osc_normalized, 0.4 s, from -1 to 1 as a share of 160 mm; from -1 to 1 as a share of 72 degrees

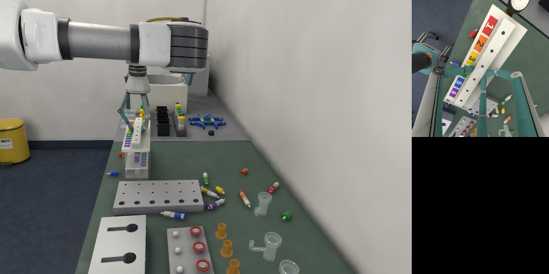R 406 -479 146, 0 0 -100, 0 -100 0, 17, tips 0 -21 198, 4 11 195, -4 11 195. Base. Camera -531 -531 541, 89 -19 -40, -18 -98 8

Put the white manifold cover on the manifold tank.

[0.001, 0.002, -0.064, 0.007, -0.007, 0.000, 0.55, 0.000, 0.000, 0.000, 0.006, -0.007, -0.006, -0.001, -0.007, -0.006, 0.000, 0.000, 0.000]
